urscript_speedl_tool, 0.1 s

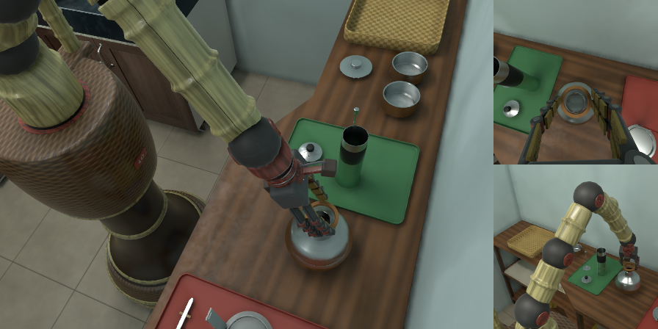R 61 741 342, 40 92 -3, -8 0 -100, 68. Base. Camera 930, -11 84 53, 99 13 0

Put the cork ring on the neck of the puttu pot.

speedl(in_tool([-0.009, 0.002, 0.011, 0.01, -0.02, -0.01]), a=5)
rq_move(136)
set_base([0.000, 0.000, 0.00])
